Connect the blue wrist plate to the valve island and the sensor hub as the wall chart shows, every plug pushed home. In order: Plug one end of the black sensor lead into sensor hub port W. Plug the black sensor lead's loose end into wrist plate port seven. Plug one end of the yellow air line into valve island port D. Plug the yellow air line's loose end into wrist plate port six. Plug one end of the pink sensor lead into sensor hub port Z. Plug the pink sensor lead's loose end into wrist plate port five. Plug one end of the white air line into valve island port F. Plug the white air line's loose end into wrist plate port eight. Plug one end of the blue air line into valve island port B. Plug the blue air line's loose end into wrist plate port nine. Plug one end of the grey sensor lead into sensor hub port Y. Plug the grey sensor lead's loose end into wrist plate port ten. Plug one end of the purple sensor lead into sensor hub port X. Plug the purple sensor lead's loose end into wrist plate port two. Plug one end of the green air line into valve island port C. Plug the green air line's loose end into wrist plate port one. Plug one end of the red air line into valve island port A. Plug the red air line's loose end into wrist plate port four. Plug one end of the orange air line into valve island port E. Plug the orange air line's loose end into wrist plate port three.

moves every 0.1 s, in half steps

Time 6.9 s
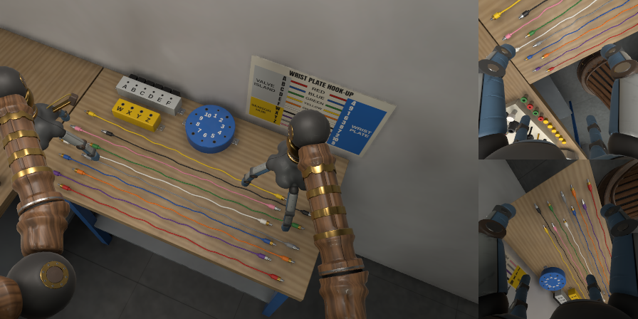C563 R543745355500600500400500509195t500390679i609500679m500609679r391500679e553683251 L389746377500600500600500491195t500610679i610500679m500390679r390500679e425682279

R498498498 L498498498
R498496498
hold
Re501504506 Le501504506
Re503510508 L496498498e503510508
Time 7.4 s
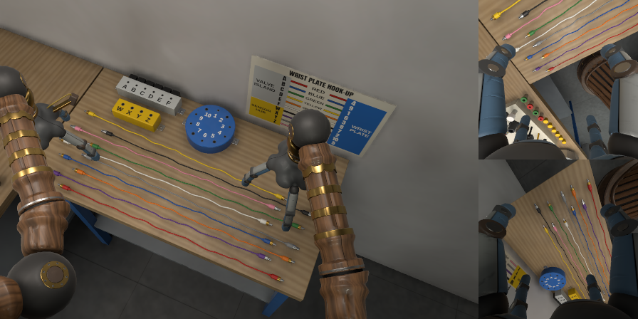C563 R544745356500600500400500509195t500390679i609500679m500609679r391500679e553683252 L389746377500600500600500491195t500610679i610500679m500390679r390500679e425682279

Re505512509 Le503512508
Re505512509 L498496498e505512509
R496496498e507516509 Le505514511
Re507518511 Le505518511
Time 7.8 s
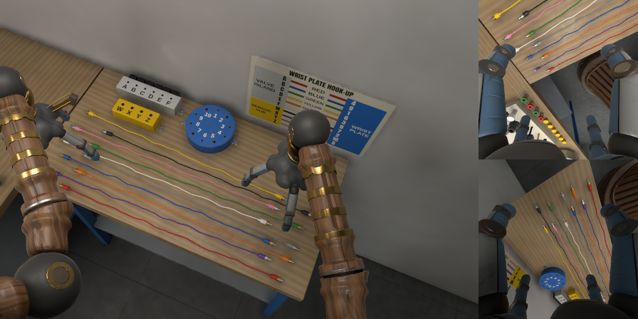C563 R543745355500600500400500509195t500390679i609500679m500609679r391500679e554687252 L389746377500600500600500491195t500610679i610500679m500390679r390500679e426686280

Re509518511 Le505520511
Re509520511 Le507520513
Re509524513 Le507522513
Re509524513 Le506524515
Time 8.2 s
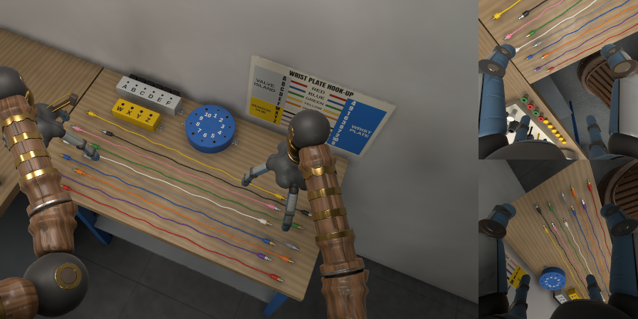C563 R543745356500600500400500509195t500390679i609500679m500609679r391500679e556692253 L389746377500600500600500491195t500610679i610500679m500390679r390500679e428691281

Re511524513 Le506524515
Re511524513 Le506524515
Re508524515 Le506524515
Re508524515 Le506522515
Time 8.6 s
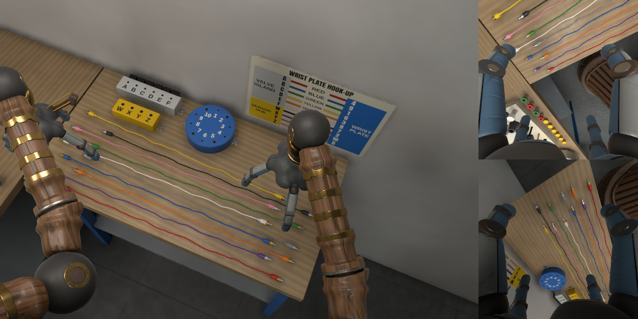C563 R543745355500600500400500509195t500390679i609500679m500609679r391500679e558698255 L389746377500600500600500491195t500610679i610500679m500390679r390500679e430697283

Re508522515 Le506522515
Re508522515 Le504522515
Re508522515 Le504522515
Re508522515 Le504522515
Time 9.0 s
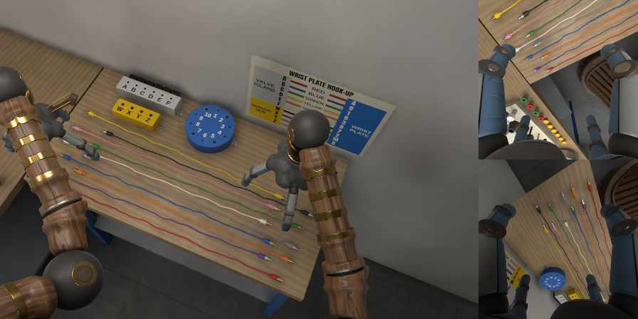C563 R543745355500600500400500509195t500390679i609500679m500609679r391500679e560704257 L389746377500600500600500491195t500610679i610500679m500390679r390500679e431703286

R498498498e508522515 Le504522515
Re506520515 Le504520515
Re507518513 Le504516515
Re505514513 L496500498e503514512
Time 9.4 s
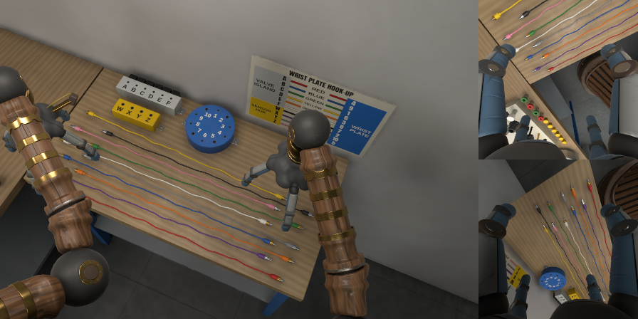C563 R544745355500600500400500509195t500390679i609500679m500609679r391500679e562709259 L389746377500600500600500491195t500610679i610500679m500390679r390500679e432708288

Re503512512 Le501512510
R496500498e503510510 Le501510510
Re503508508 L498500498
hold
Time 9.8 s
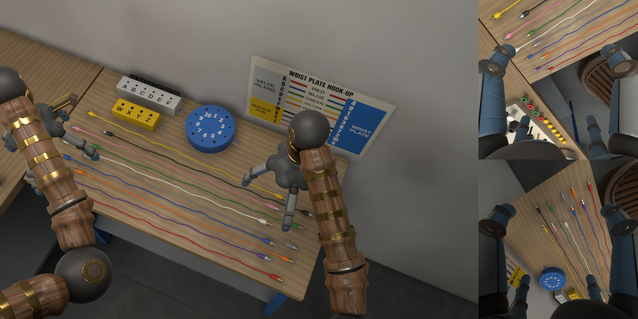C563 R543745355500600500400500509195t500390679i609500679m500609679r391500679e563712260 L389746377500600500600500491195t500610679i610500679m500390679r390500679e433711289

Re499502506 L498500498e500502504
hold
hold
hold
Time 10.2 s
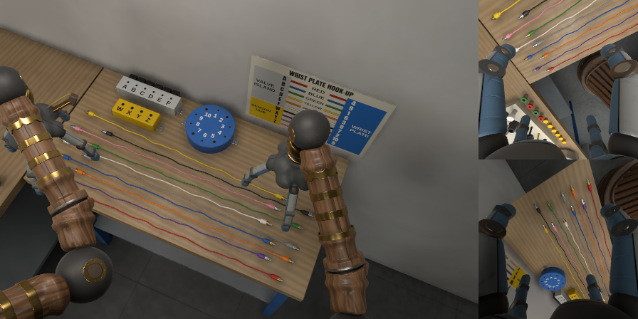C563 R543745355500600500400500509195t500390679i609500679m500609679r391500679e563712260 L389746377500600500600500491195t500610679i610500679m500390679r390500679e433711290

Ri502500499r498500499
Ri511500496r489500496
Ri517500492r483500492
Ri523500487r477500487
Ri525500484r475500484
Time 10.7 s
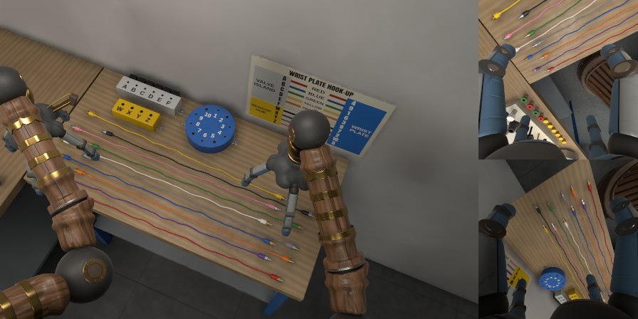C563 R543745355500600500400500509195t500390679i626500671m500609679r374500671e563712260 L389746377500600500600500491195t500610679i610500679m500390679r390500679e433711290

Ri519500487r481500487
Ri510500492r490500492
Ri503500497r497500497
Ri502500498r498500498
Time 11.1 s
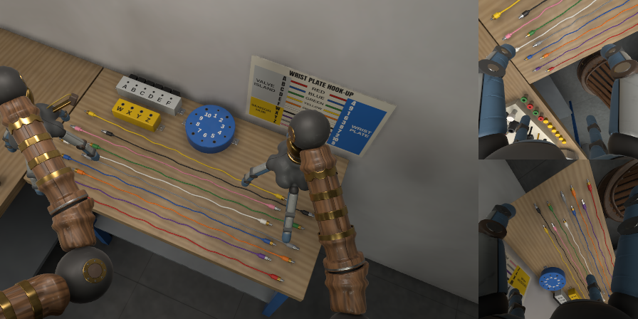C563 R543745355500600500400500509195t500390679i643500660m500609679r357500660e563712260 L389746377500600500600500491195t500610679i610500679m500390679r390500679e433711290

Ri504500496r496500496 B502501497
B507506488
B515513475
Ri503500497 B523520461
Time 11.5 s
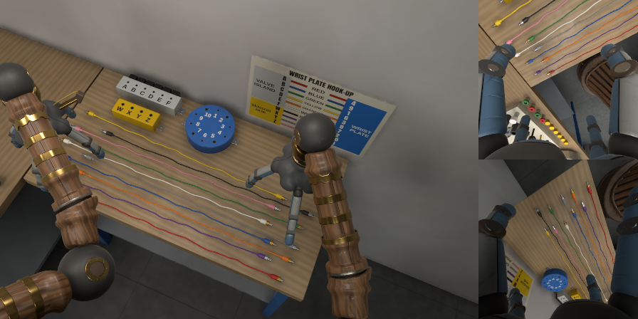C563 R547745353500600500401500513195t500390679i643500660m500609679r357500660e563712258 L394746381500600500599500487195t500610679i610500679m500390679r390500679e434711293

B531525450
Ri503500497 B537530441
B541533434
B543534430
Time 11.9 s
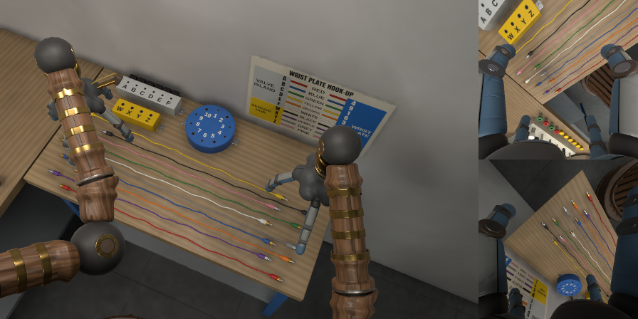C563 R558745347500600500404500528195t500390679i642500661m500609679r357500660e559712248 L410746398500600500596500472195t500610679i610500679m500390679r390500679e438711305

Ri503500497 B543533430
B542532432
B538530437
Ri503500497 B533527445
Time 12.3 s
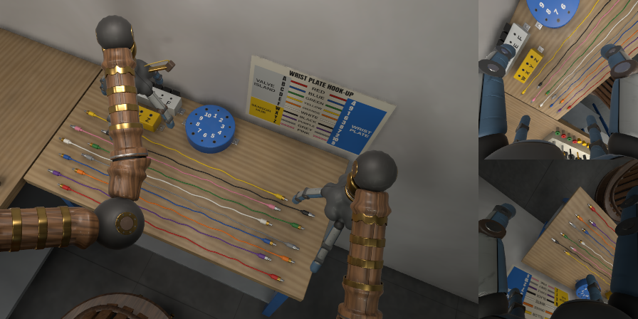C563 R575745332500600500413500550195t500390679i641500662m500609679r357500660e552712236 L443746416500600500587500450195t500610679i610500679m500390679r390500679e446711318

B527522455
Ri503500497 B520516467
Ri503500497 B511509481
Ri503500497
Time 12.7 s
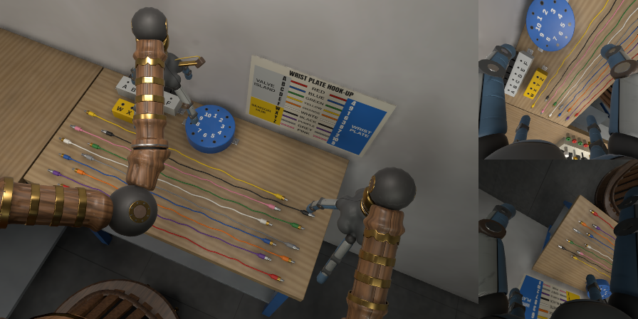C563 R580745324500600500419500559195t500390679i639500664m500609679r357500660e548712231 L458746422499600500581500441195t500610679i610500679m500390679r390500679e451711323

Ri503500497
hold
Ri505500496
Ri506500495
